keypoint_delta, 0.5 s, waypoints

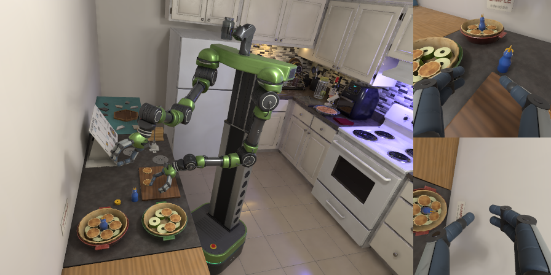R -284 635 903, -60 48 -64, -37 -87 -31, 26, tips 0 -22 145, 12 21 147, -12 21 146. L -158 973 1166, -52 48 -70, -77 8 63, 62, tips 0 40 145, 12 -39 147, -12 -39 147. Camera 1916, 6 47 88, 99 -13 0

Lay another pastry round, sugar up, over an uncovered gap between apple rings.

R500500500501504501498496498t500499500i500501500m500500500 L480547574448457605382441549t500500500i500500500m500500500
